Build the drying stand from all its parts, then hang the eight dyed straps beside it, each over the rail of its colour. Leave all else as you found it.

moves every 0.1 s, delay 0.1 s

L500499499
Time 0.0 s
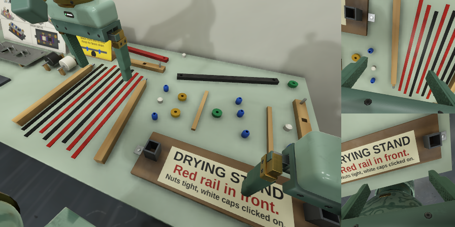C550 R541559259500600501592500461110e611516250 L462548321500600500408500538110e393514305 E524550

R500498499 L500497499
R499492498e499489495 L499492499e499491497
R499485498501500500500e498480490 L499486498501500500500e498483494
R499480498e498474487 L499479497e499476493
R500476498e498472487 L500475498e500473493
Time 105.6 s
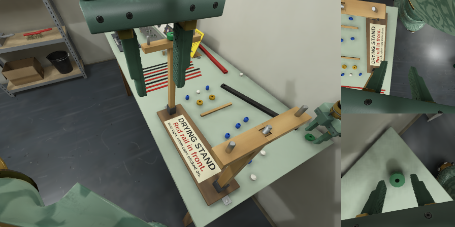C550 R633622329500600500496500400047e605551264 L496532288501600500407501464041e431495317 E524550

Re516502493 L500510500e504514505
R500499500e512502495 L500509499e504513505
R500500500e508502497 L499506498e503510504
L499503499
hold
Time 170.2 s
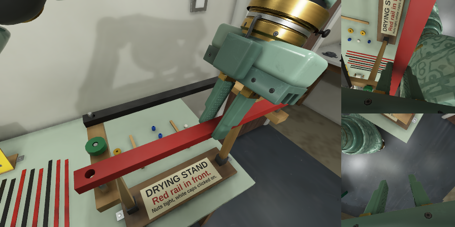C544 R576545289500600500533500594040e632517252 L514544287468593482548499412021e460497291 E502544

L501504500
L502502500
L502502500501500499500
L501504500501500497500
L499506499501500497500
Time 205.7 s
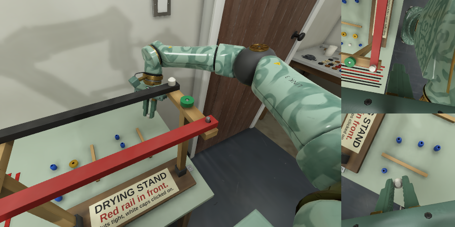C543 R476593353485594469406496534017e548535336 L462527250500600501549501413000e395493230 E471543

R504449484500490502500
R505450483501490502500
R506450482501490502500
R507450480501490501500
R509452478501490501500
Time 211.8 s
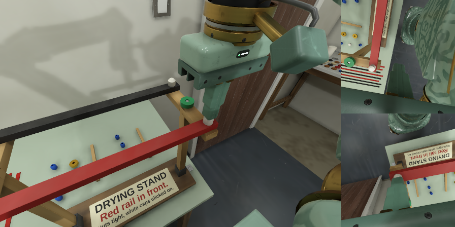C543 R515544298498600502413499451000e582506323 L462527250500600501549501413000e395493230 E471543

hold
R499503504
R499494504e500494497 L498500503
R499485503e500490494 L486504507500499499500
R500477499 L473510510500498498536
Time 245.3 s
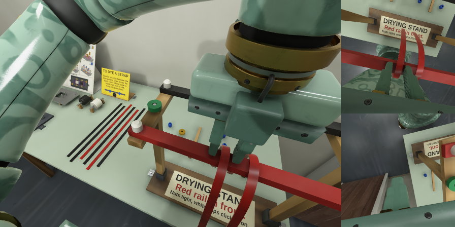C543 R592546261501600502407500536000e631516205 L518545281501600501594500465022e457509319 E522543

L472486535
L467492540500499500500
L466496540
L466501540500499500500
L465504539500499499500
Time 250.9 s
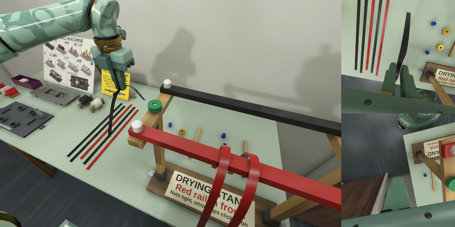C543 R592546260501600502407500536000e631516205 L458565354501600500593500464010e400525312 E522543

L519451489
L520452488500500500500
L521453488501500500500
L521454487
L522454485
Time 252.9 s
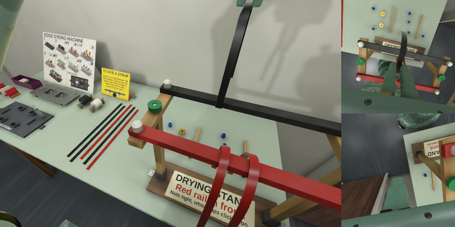C543 R592546261501600502407500536000e631516205 L530512315503600502594498466010e463488304 E522543

L519546486499501502500
L512549489499501502500e510532520
L505551493e505537523
L501551498
L499543500500500500500
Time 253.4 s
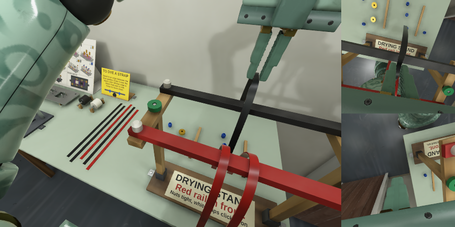C543 R592546260501600502407500536000e631516205 L536539310500600501594500465010e467506315 E522543

L499533499
L500518499
hold
hold
L499499500500500500512
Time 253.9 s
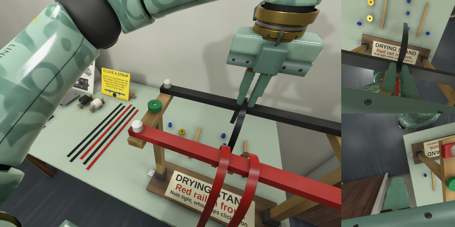C543 R592546261501600502407500536000e631516205 L536548310500600501594500465010e466512318 E522543

hold
hold
L497493504
L492483511
L483484522
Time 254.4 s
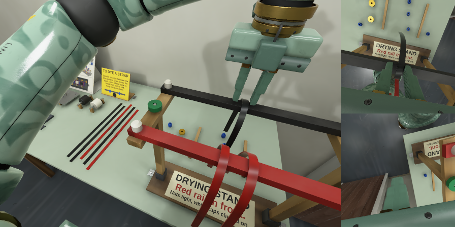C543 R592546261501600502407500536000e631516205 L535545313500600501594500465022e465510317 E522543

L472495533500500499500
L465508537499500499500
L463517535
L463522531
L463525527500500500500
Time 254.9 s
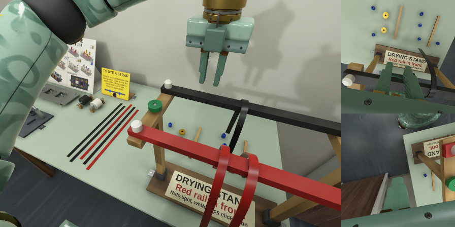C543 R592546260501600502407500536000e631516205 L516550331502600500594498465022e446513322 E522543

L462529525499500500500
L461531523e464525505
L462531520e465523502
L462531519
L461532517499500500500
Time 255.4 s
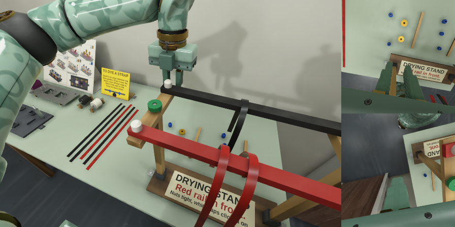C543 R592546260501600502407500536000e631516205 L495566343502600499594498465022e425525323 E522543

L461533515
L461533514
L460533513
L460534512
L460534511
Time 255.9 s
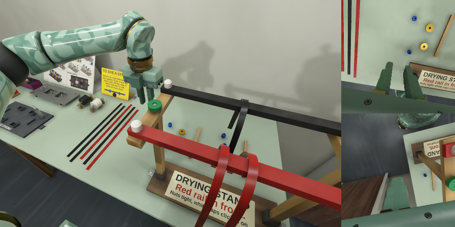C543 R592546260501600502407500536000e631516205 L473585350502600498594497465022e407535318 E522543

L460534509501500501500
L460534508
L460534508
L459534507501500500500
L460535506
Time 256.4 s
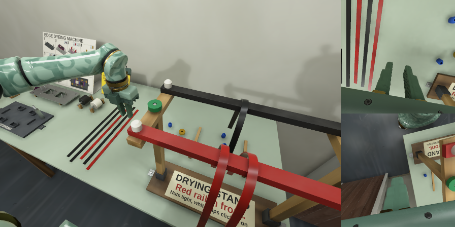C543 R592546260501600502407500536000e631516205 L450605354501600499594498465022e394543309 E522543

L462536505502500501500
L469535504
L480531502
L490521501
hold
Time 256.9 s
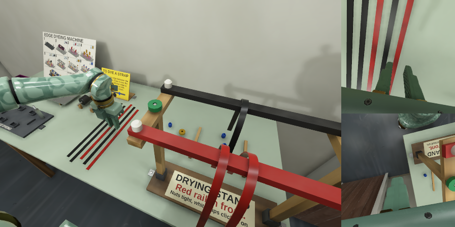C543 R592546260501600502407500536000e631516205 L436622356500600500594500465022e389548304 E522543

hold
L500499500
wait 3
L500500500
hold
hold
L500502500
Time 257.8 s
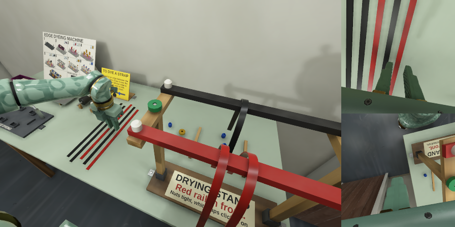C543 R592546260501600502407500536000e631516205 L436623356500600500594500465022e389548304 E522543

L501517499
L501530498
L501525499
L500512500
L500505499
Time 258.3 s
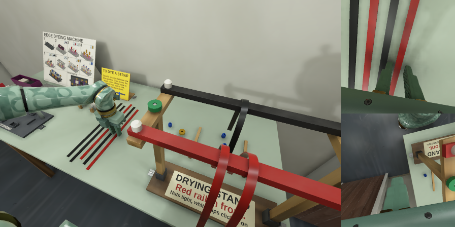C543 R592546260501600502407500536000e631516205 L436633356500600500594500465022e391552305 E522543

L500503499
hold
L500501500500500500478
hold
hold
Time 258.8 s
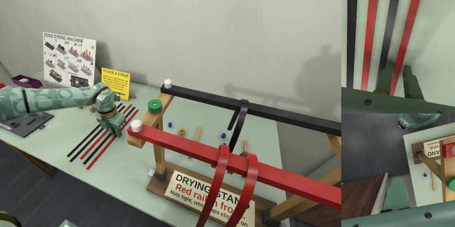C543 R592546260501600502407500536000e631516205 L436634356500600500594500465010e391553305 E522543

hold
hold
hold
L500485500
L500467499
L500454499
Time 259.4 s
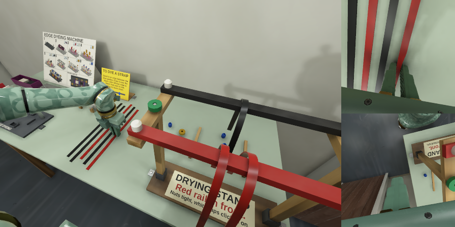C543 R592546260501600502407500536000e631516205 L436629356500600501594500465010e389550304 E522543

L501448499500500500500
L503446499
L505446498
L508447495499500499500
L512447493
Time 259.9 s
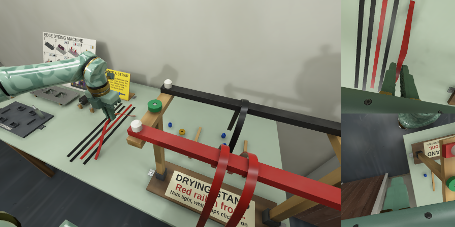C543 R592546260501600502407500536000e631516205 L438601355501600501594500465010e387541302 E522543

L514448491500500499500
L516449490500500498500e505481504
L517449489500499498500
L518450487500499498500
L518451486500500498500
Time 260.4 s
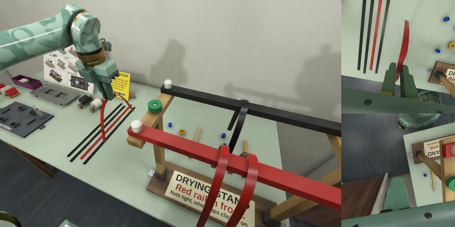C543 R592546261501600502407500536000e631516205 L447573350504600502594497466010e389532305 E522543

L518451486500500498500
L519451485500500498500
L520452484500500498500
L520453483500500498500
L520453481501500498500
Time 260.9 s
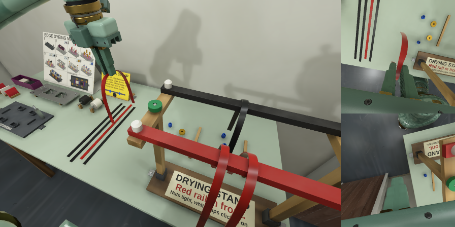C543 R592546261501600502407500536000e631516205 L458546342508600503594494466010e396520308 E522543

L520454480501500498500
L520455479501499498500
L522456478501499498500e519469497
L523457476501500498500e519466493
L523459473501500498500e518466489
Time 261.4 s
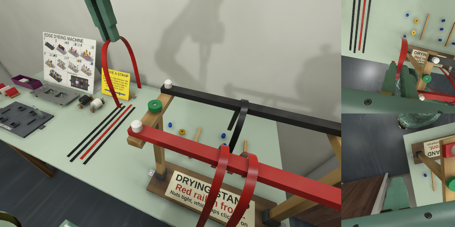C543 R592546260501600502407500536000e631516205 L470520331511599505594491466010e406503307 E522543

L524461471500499498500e520469490
L526465470500499498500e524474493
L529470467
L530478463499500500500
L531485460
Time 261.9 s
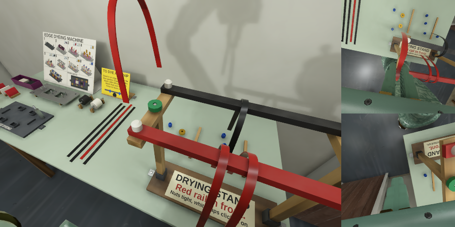C543 R592546260501600502407500536000e631516205 L485501314514599506594489467010e420488303 E522543

L529497457498501502500e528488498
L528508456497501504500e529492500
L526518458497501505500e532501507
L525527463497501505500
L522536470498501505500
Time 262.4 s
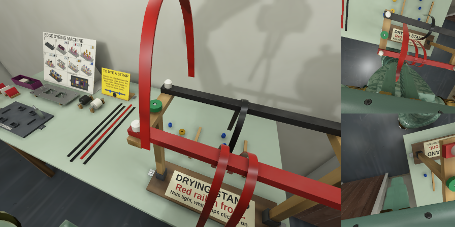C543 R592546260501600502407500536000e631516205 L501504291507600502594494466010e437486306 E522543

L519543477498501505500
L516548486499501503500
L512551493500501502500
L506553497
L501552499
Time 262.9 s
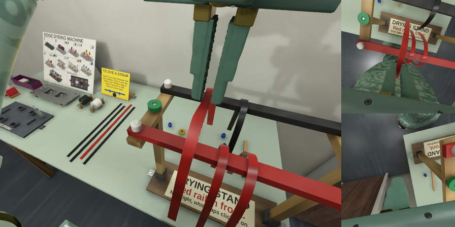C543 R592546260501600502407500536000e631516205 L510530283499600501594501465010e450501316 E522543

L499544500
L499534500
L499518499
L500505500
hold
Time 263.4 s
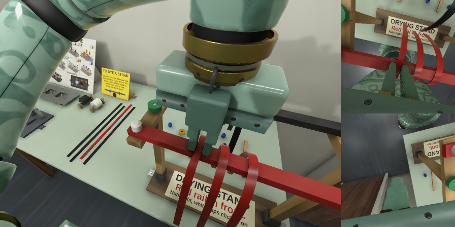C543 R592546260501600502407500536000e631516205 L510548282500600500594500465010e451511321 E522543

hold
hold
L500500499500500500512
hold
hold
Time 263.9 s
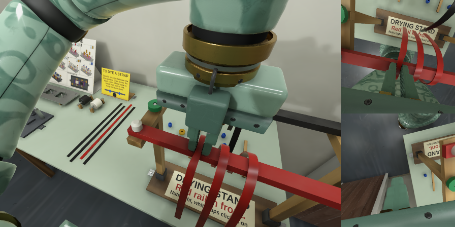C543 R592546260501600502407500536000e631516205 L510548283500600500594500465022e451511321 E522543

hold
L497494503
L492483509
L483479518500500499500e474492499
L473484527500500498500
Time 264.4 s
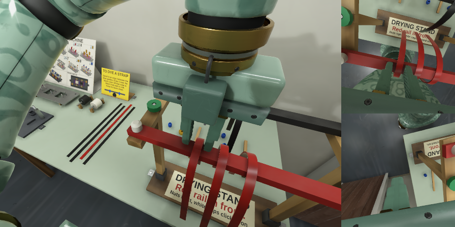C543 R592546260501600502407500536000e631516205 L508543285500600500594500465022e445508320 E522543

L465492534
L462497535500499499500
L463502535500499498500
L463508534500499498500
L464515534500499499500
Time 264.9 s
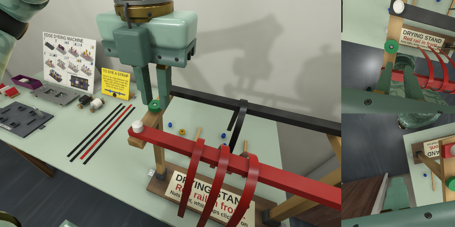C543 R592546260501600502407500536000e631516205 L489541304504600500594496466022e417513317 E522543

L466521533500499499500
L469526532
L472529530
L474532529500499500500
L475535529
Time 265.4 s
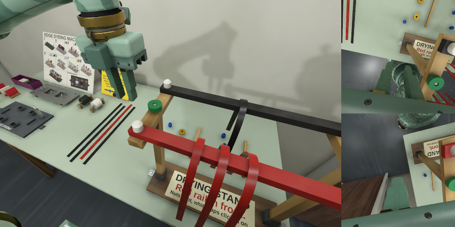C543 R592546260501600502407500536000e631516205 L471554321506600499594494467022e398524310 E522543

L475537529
L476537528
L477537527501501501500
L477538526
L477539526
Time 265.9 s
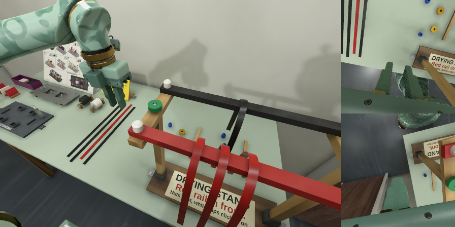C543 R592546260501600502407500536000e631516205 L457575336505600499594494467022e389533304 E522543

L477539526
L477539525501501501500
L477539525501501502500
L477540524
L477540524501501502500
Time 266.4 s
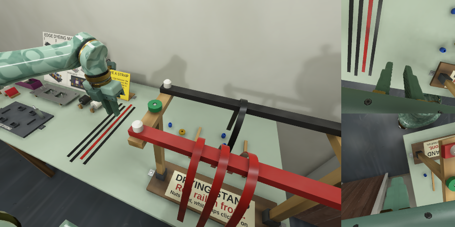C543 R592546260501600502407500536000e631516205 L444597350504600499594496466022e386540302 E522543

L477541523
L478542522502501501500
L482539517502500501500
L488534511502500501500
L495524506
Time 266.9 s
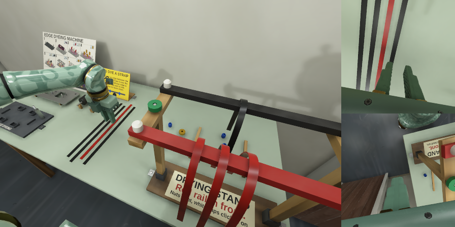C543 R592546260501600502407500536000e631516205 L432619360501600500594499465022e389547304 E522543

L499510502
hold
hold
hold
hold
L501517499
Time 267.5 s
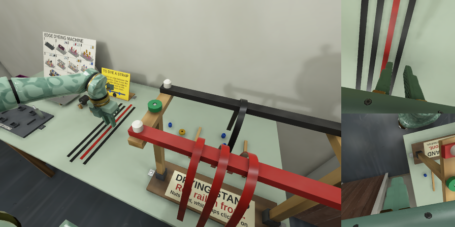C543 R592546261501600502407500536000e631516205 L431623361501600501594500465022e389548304 E522543

L501532499500500501500
L500527499
L500512500500500500500
L500505499
L500503500
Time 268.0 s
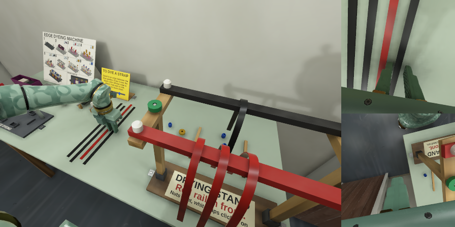C543 R592546260501600502407500536000e631516205 L431634361500600501594500465022e391552306 E522543

hold
hold
L499502500500500500478
hold
hold
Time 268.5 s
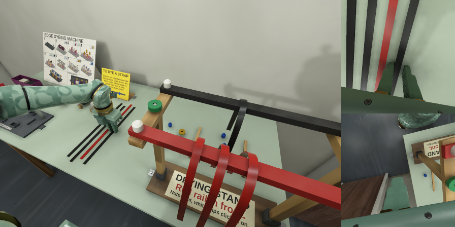C543 R592546261501600502407500536000e631516205 L431634361500600501594500465010e391552306 E522543

hold
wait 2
L500486499
L500469499
L500455500e492480496
L500449500
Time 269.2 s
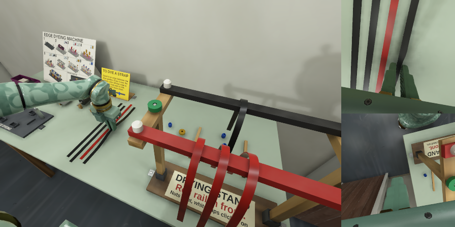C543 R592546260501600502407500536000e631516205 L431625361500600501594500465010e389547304 E522543

L503447500
L506448499
L510448497499500500500
L513449496
L517450495
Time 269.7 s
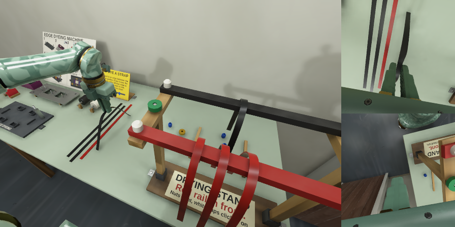C543 R592546260501600502407500536000e631516205 L434596360501600501594500465010e388538304 E522543

L519451494499500499500
L520452493
L522452492
L523453491
L523454491
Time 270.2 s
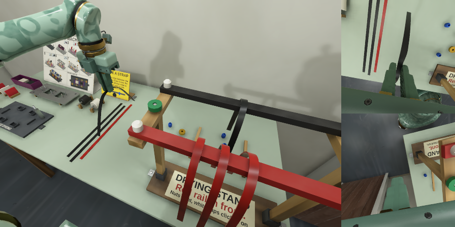C543 R592546260501600502407500536000e631516205 L446569357502600500594499465010e394528308 E522543

L524455490
L525455488500501499500
L525455488
L525456487
L526457486
